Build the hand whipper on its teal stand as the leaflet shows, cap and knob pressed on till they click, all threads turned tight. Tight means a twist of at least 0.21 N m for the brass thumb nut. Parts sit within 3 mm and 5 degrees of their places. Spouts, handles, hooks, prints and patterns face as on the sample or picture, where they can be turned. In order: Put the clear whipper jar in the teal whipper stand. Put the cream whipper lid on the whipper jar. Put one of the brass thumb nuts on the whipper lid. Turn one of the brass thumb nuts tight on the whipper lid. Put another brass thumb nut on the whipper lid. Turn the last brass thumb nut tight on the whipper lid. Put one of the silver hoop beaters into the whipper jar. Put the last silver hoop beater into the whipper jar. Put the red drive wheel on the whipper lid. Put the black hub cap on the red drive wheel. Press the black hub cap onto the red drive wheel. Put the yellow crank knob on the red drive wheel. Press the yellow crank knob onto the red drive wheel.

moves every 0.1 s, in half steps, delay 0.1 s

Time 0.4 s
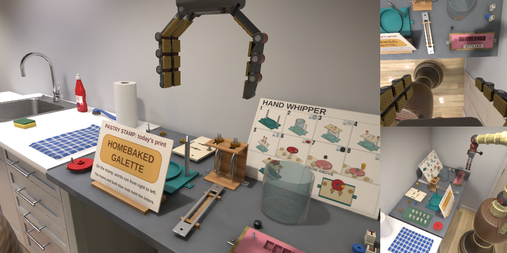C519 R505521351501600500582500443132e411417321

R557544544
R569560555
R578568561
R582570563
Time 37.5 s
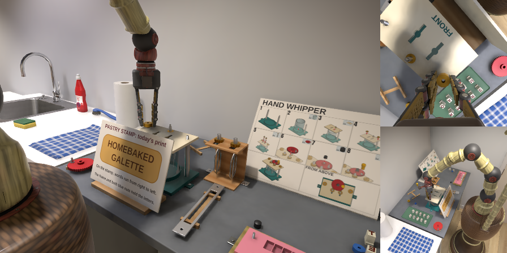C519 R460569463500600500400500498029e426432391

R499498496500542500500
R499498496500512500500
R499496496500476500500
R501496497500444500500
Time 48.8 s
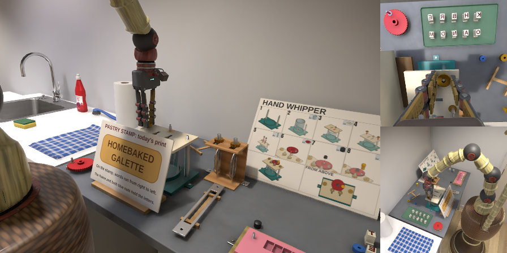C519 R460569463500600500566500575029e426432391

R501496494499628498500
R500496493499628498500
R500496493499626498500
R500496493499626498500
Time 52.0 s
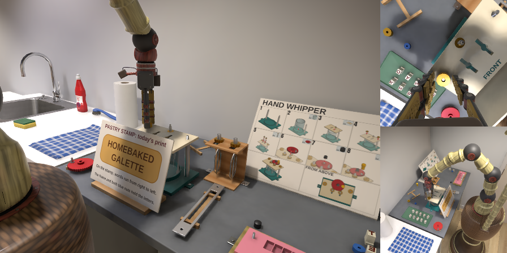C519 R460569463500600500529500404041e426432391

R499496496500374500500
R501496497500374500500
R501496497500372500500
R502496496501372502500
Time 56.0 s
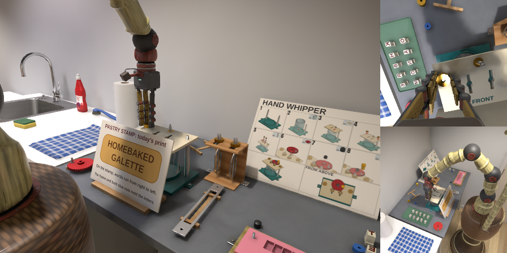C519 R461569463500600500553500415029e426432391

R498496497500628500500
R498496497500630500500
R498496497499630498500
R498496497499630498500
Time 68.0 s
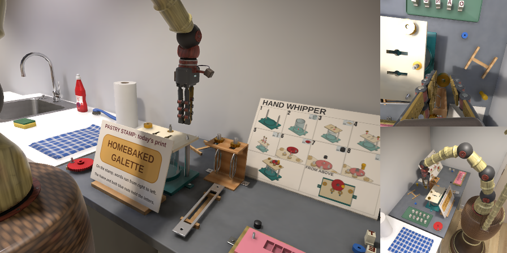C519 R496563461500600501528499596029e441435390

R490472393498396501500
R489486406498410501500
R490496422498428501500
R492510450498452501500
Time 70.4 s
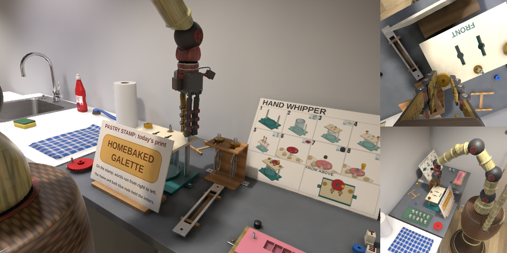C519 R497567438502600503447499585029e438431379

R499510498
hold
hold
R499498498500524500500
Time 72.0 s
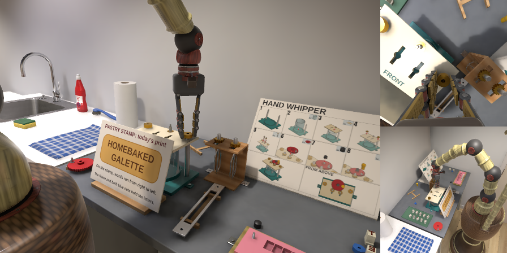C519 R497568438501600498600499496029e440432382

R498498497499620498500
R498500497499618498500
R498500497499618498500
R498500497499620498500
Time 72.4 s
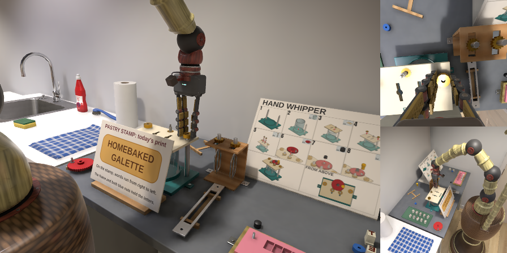C519 R497568438499600498565499424029e441433382

R498500497499620498500
R498498497499620498500
R498498497499620498500
R498498497499620498500
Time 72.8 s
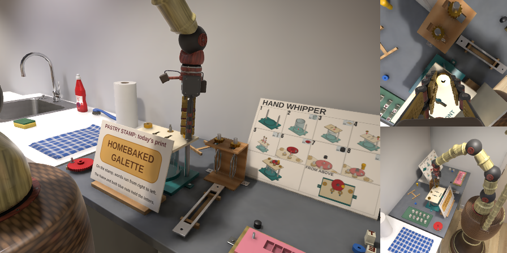C519 R497568437498600499498499400029e441433382

R496498498497618499500
R496498498497618499500
R496498498498620501500
R496498498500620500500
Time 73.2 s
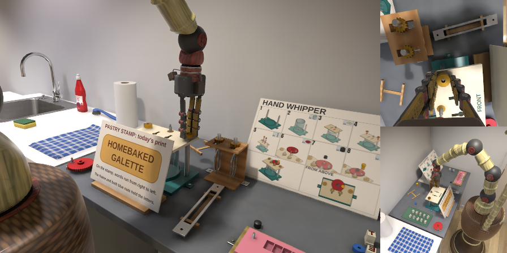C519 R497568437498600501419499442029e441432381

R496498498500620500500
R496498498500620500500
R496500498498616501512
R499500498498598501500
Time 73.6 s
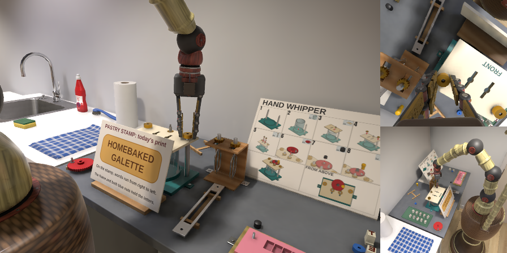C519 R497568437499600503401499511029e440432380

R499500498500574500500
R498500497500542500500
R498498497500512500500
R499496498500476500500
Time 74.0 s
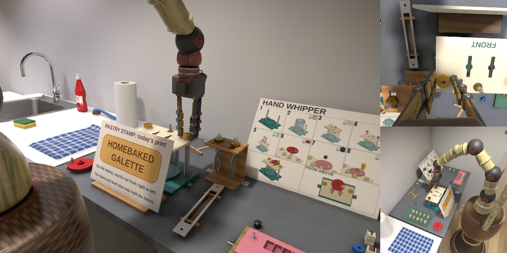C519 R497569437500600503415498552040e440432380

R500496500499444498500
R500496500499410498500
R499496498501388497500
R499496498502376499500
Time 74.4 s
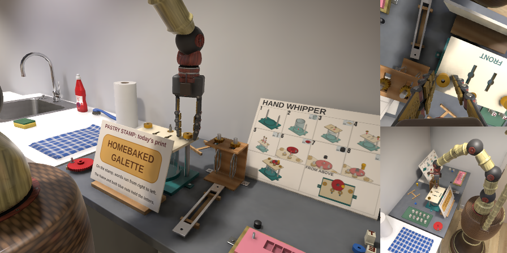C519 R497569438500600502400500500041e440432380

R499496496501372497500
R501496497501372497500
R499496498499374498500
R499496498499374498500
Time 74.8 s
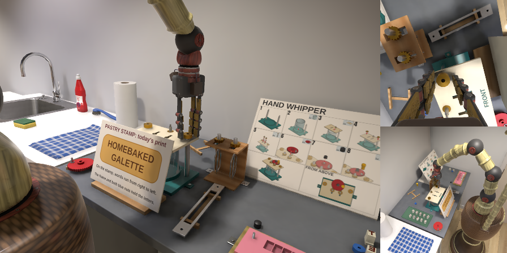C519 R497569437500600502436502423041e440432380

R499498498500372500500
R499498498500372500500
R501496497500374500500
R501496497501374497500
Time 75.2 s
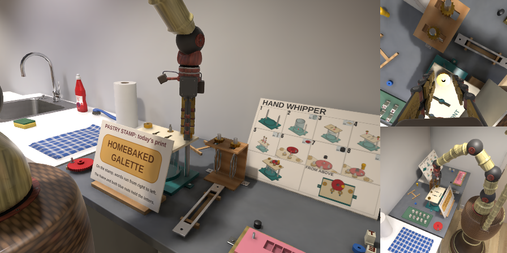C519 R497569438500600501519501402041e440432381

R501496497502374499500
R499496498502372499500
R499496498500372500500
R499496498499372498500
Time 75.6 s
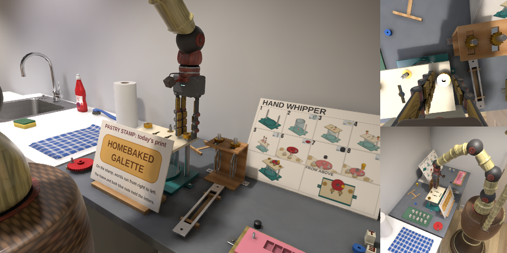C519 R497568437500600501588501452041e440432380

R499498498499374498500
R499496498502374499500
R499496498500374500500
R501496497500374500500
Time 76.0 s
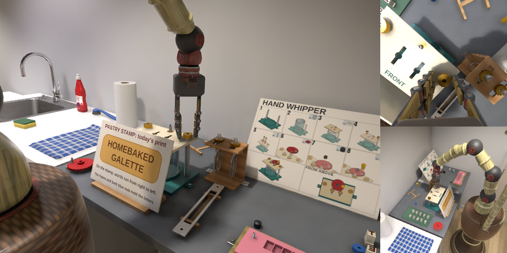C519 R497568438500600501596500527041e440432381

R499498498500372500500
R499498498501372502500
R499496498500374500500
R501496497500374500500
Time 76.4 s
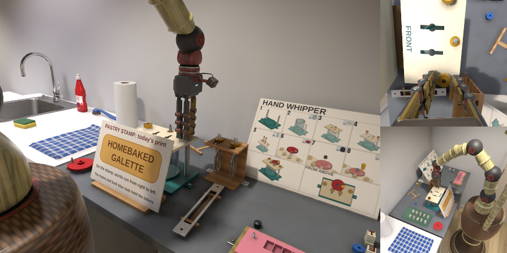C519 R497568438500600500541500591041e440432381

R499496498500376500480
R499496498501394502500
R499496498501420502500
R499496496500456500500
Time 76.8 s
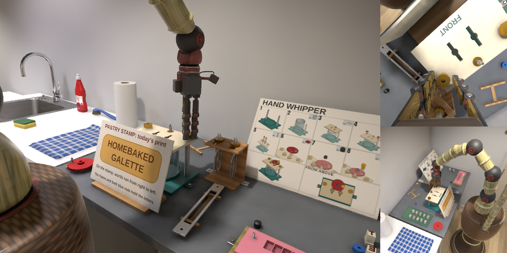C519 R497568438500600500459500591041e440432381

hold
hold
R499498498500500500500
hold
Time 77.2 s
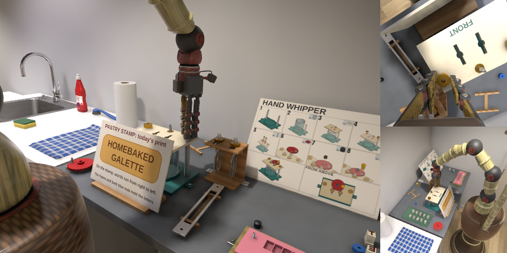C519 R497568438500600500452500588029e440432381

hold
hold
R499498496500526500500
R499498496500556500500
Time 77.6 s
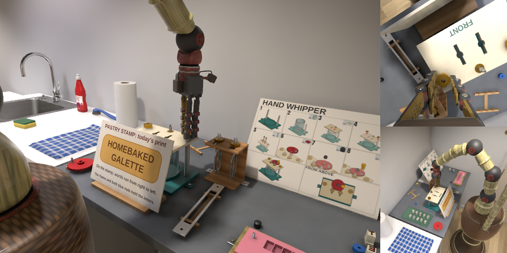C519 R497568438500600500453500588029e440432381

R499498496500590500500
R499498496499614498500
R499498496499626498500
R498498497499628498500
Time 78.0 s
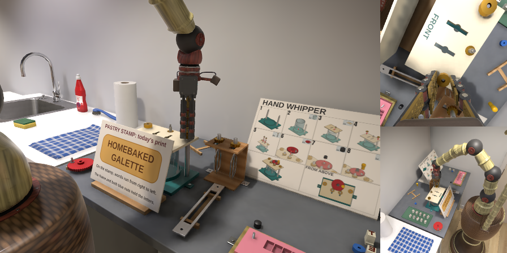C519 R497568438500600500516500599029e440432381

R498498497500628500500
R498498497500628500500
R498498497500628500490
R498498497499628498500
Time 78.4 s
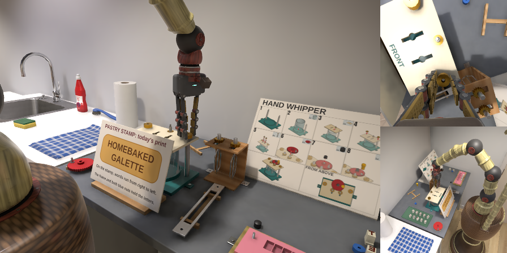C519 R497568438500600500591500540029e440432381

R498498497499628498500
R498498497499628498500
R498498497500630500500
R498498497500630500500
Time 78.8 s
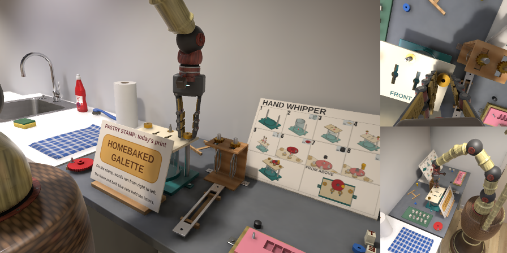C519 R497568438500600500589500455029e440432381

R496498498499628498500
R496498498499626498500
R496498498499628498500
R496498498500628500500
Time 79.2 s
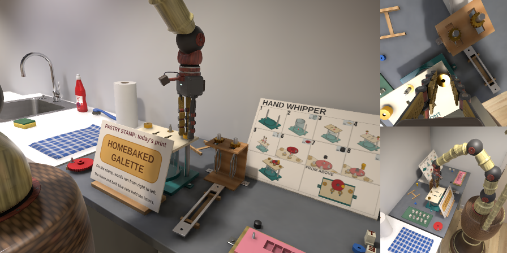C519 R497568437500600500521500402029e440432381

R496498498500628500500
R497498499498628501500
R497498499498628501500
R497498499499628498500
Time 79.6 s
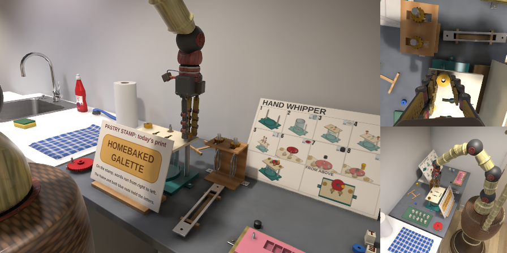C519 R497568437500600500438500422029e440432381

R497498499499628498500
R499498498500628500500
R499498498500628500500
R499498498499624498512
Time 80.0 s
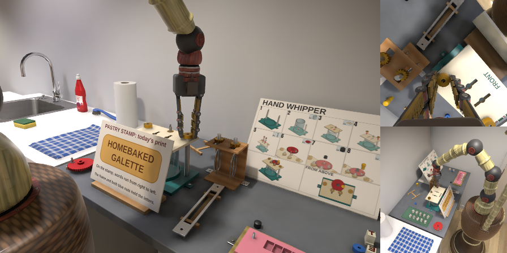C519 R497569437500600500400500499029e440432381

R499498498499604498500
R499498498500580500500
R499498498500546500500
R499498498500514500500
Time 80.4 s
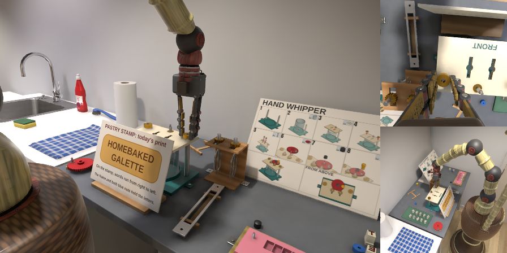C519 R497569438500600500416500553029e440433381

R499498498500476500500
R499498498500444500500
R499498498500410500500
R499496498500388500500
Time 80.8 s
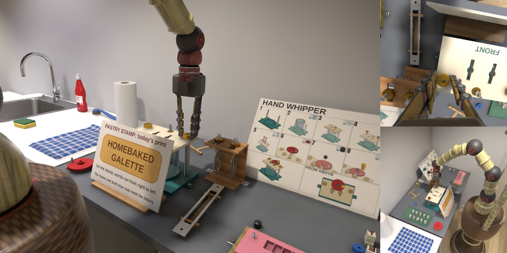C519 R497569438500600500405500532035e440433381

R499496496501376502500
R499496496501372502500
R501496497501372502500
R499496498501374502500
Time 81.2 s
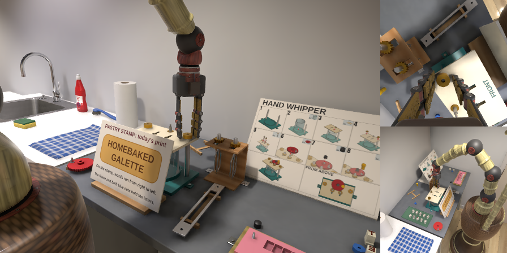C519 R497569437500600500420500440041e440432381

R499498498501374502500
R499498498501374502500
R499498498501372502500
R499496498502372499500
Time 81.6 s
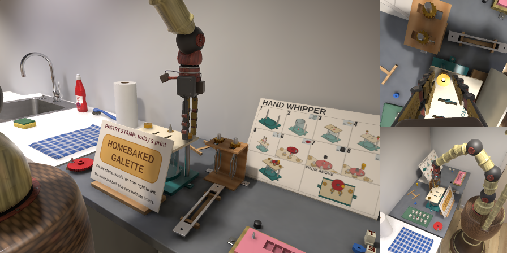C519 R497569438500600500495500400041e440433381

R498496497502374499500
R498496497501374502500
R501498497501374502500
R502498499500372500500
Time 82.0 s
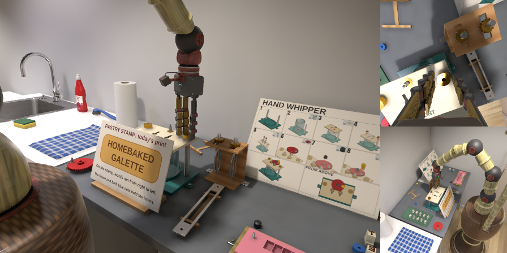C519 R497569437500600500573500432041e440432381

R501498497500372500500
R499496498500372500500
R499496498501374502500
R499496498501374502500
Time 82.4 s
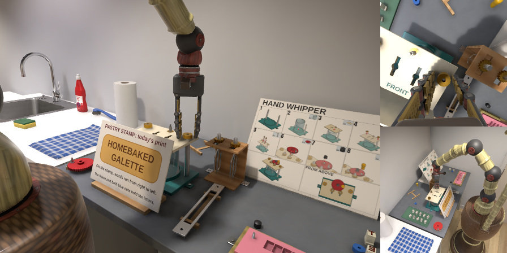C519 R497569438500600500600500503041e440432381

R499498498500374500500
R499498498500372500500
R499496498501372502500
R499496498501374502500
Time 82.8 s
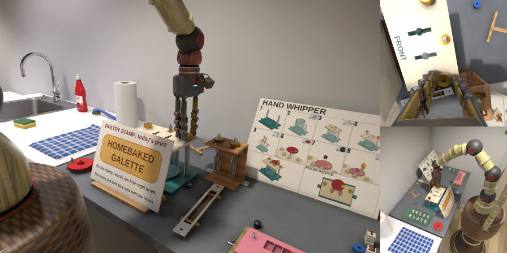C519 R497569438500600500552500585041e440433381

R501496497501374502500
R498498497500376500480
R498498497502394499500
R498498497501420502500
